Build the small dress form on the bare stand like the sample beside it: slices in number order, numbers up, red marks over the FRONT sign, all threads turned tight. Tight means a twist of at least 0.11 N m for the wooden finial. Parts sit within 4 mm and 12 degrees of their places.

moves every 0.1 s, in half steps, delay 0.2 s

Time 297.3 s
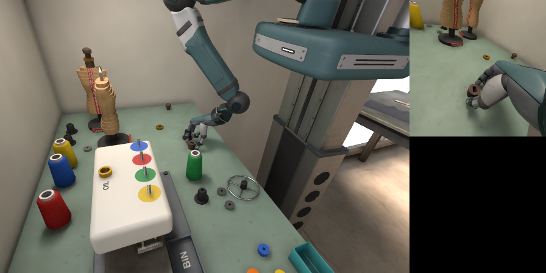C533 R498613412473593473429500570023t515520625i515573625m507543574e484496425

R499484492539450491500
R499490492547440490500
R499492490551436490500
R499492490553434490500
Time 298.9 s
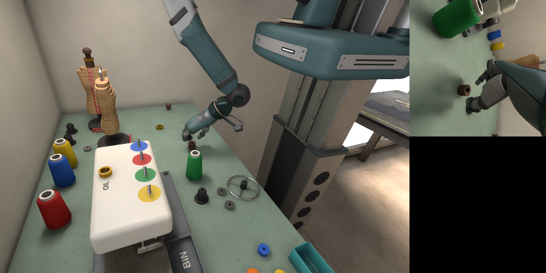C533 R498606411481589542409499460024t515519625i515574625m507543574e479488410

R500528500t500506500i500495500
R500516500t500505500i500495500
Rt500505500i500495500
Rt500505500i500495500
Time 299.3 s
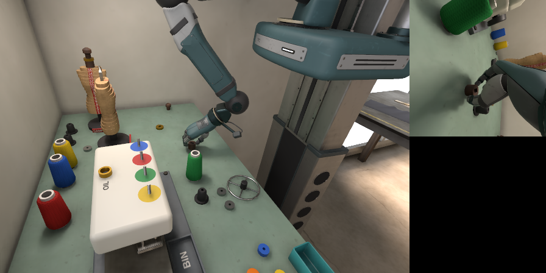C533 R498613411481589542408500460016t515525625i515569625m507543574e480493410

Rt500503499i500497499
Rt501506498i501493498m500500497
Rt500506498
R500500500498502498500t500508498i501492498m500500497
R498500502490512495500m500500497
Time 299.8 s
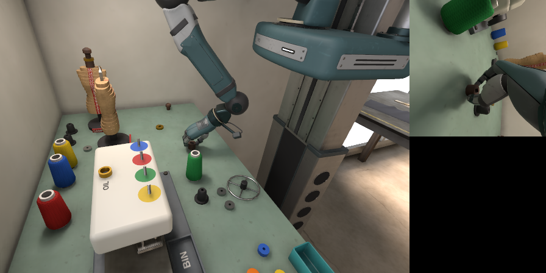C533 R498613411481589542408500460013t515527624i515567625m507543573e480494410

R496500504481522492500m500500497
R496500504475530492500m500500497
R498500504473534492500m500500497
R498498504474534494500
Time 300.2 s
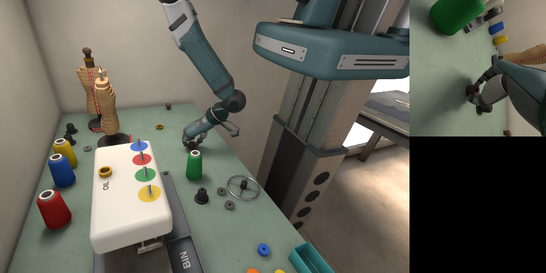C533 R498613411489593536405500470013t515527624i515567625m507543569e480491412

R498500504474534496500t502508499i501493499m500500497
R498500506476536498500
R500500506476536500500
R500500504476536500500t501507498m500501499
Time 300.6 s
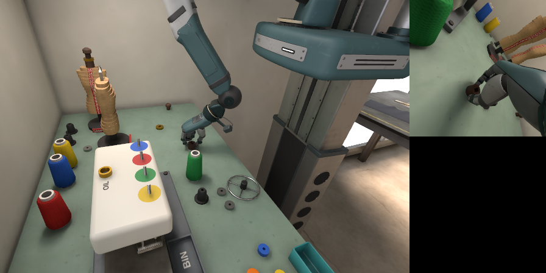C533 R498613411499598519400500495013t515527625i515567625m507543566e480486415

R500500504476538502500
R500500506478538504500
R501502506477536506500
R502502504477536508500
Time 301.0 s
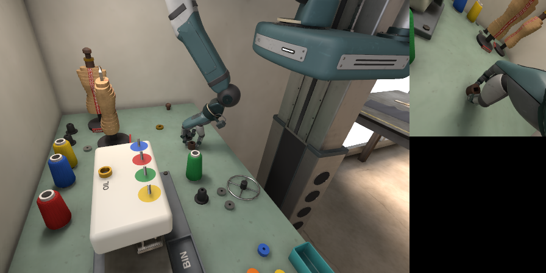C533 R498613411500600501402500522013t516528624i515567626m507544565e481485418

R502502504477536510500
R504502504479536510500
R504502504479534512500
R506502504479534514500
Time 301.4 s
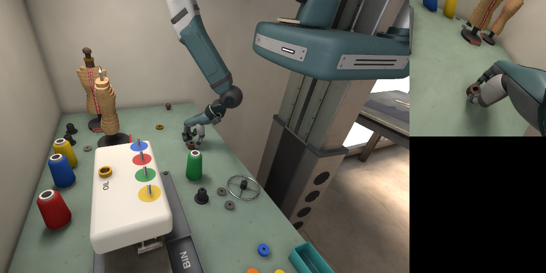C533 R498613411492599485412500547013t516528624i515567626m507544565e481488421

R506502502479534516500
R504500502481528516500
R502496502487522513500
R502486502493512507500
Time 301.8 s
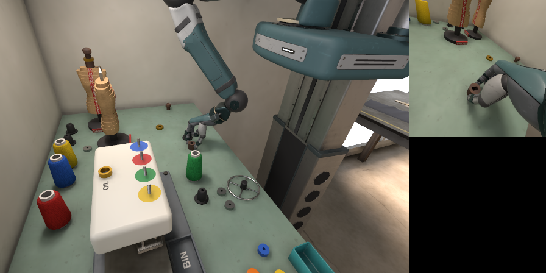C533 R498613411477594474426500567013t516528624i515567626m507544565e483493424

R496470502
R476444502500498500500
R452420502502492498500
R428406502502490498500
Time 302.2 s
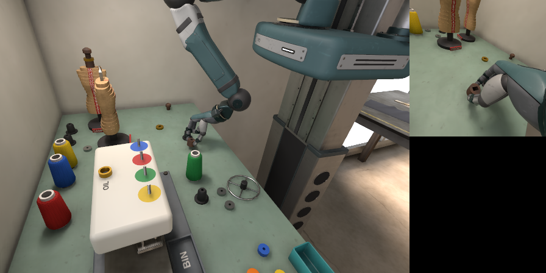C533 R497609412470591472431500572013t516528624i515567626m507544565e483494425

R412404501502488498500
R404402502504488496500
R402402502504488496500
R401402504502490496500
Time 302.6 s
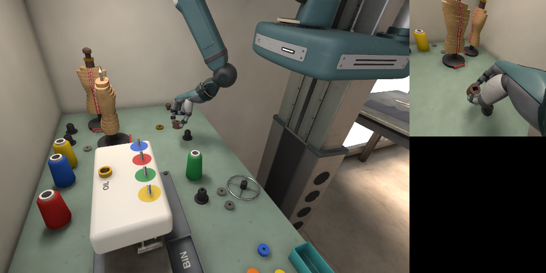C533 R481589412474592471426500567013t516528624i515567626m507544565e482466421

R401400504502490496500
R401400506502492496500
R401402506502492496500
R399404506502492496500
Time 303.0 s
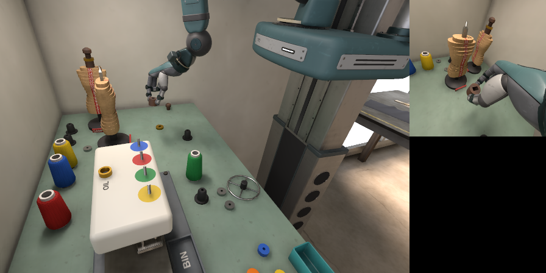C533 R461569414479593472421501561013t516528624i515567626m507544565e493435415

R397408504504492498500
R394412499504490500500
R394418493504490500500
R411432489502492500500
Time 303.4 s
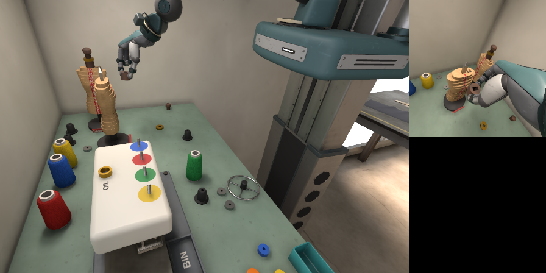C533 R440549415482595473418501557013t516528624i515567626m507544565e506419410

R433450488502494500500
R462472493
R486490497
R498500498500500502500t500507499i501492498
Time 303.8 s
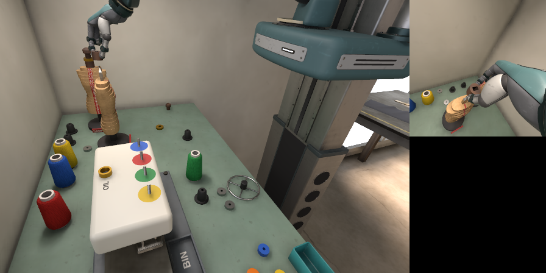C533 R423536413484595473414500552013t516528624i515567626m507544565e509416408

hold
hold
R510512495502496500500
R517522489506492499500
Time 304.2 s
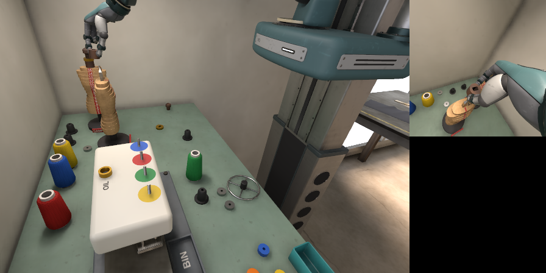C533 R422535413484595473414500552013t515527625i515567626m507544565e509416407

R515526491504492498500
R506524495
R502526498
R500524500
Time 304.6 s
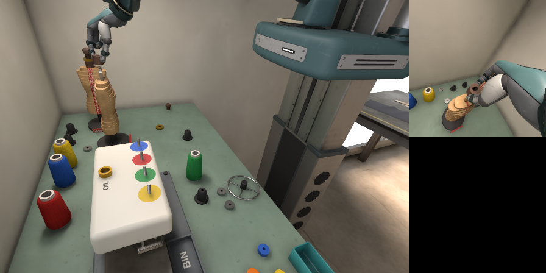C533 R425540411485596475412499548013t515527625i515566626m507544565e508417407

R500522500
R502524500
R500526500
R500528500
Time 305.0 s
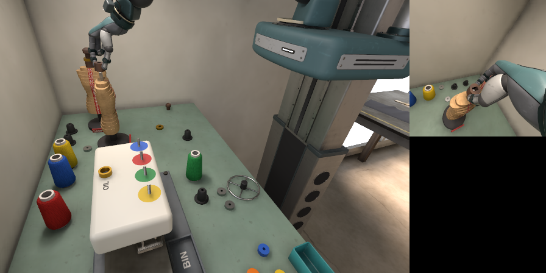C533 R425545411485596475412499548013t515527625i515566626m507544565e505420407

R498528498
R500524498t500505499i501494499
R500514500t500502500i500498500
Rt500499500i500501500
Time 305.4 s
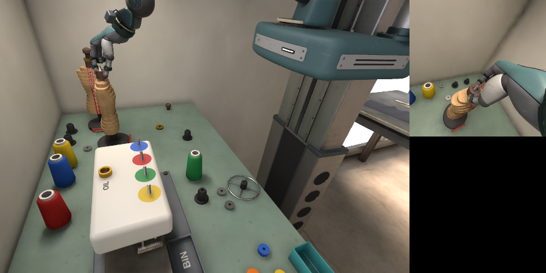C533 R424551411485596475412499548013t515527625i515566625m507544565e501424408

Rt500497500i500503500
Rt500495500i500505500
Rt500493500i500507500m500499504
Rt500495500i500504500m500500506
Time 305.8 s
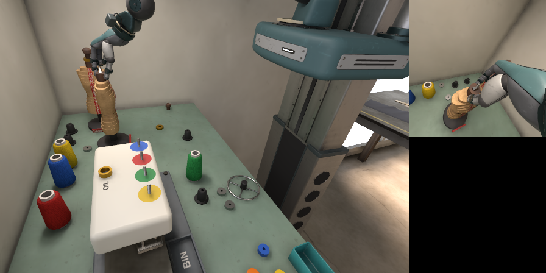C533 R425552411485596475412499548016t515525625i515569626m507544565e500425408

Rm500500506
Rm499500506
hold
Rt501500500
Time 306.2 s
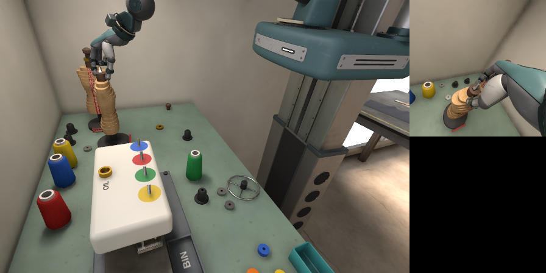C533 R425552411485596475412499548024t515520625i515574626m507544570e500425408

hold
Rt500501500m500500501
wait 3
Rt500496500i499504500
Rt500487501i499515501
Rt500475500i500525500
Rt500472498i500526498
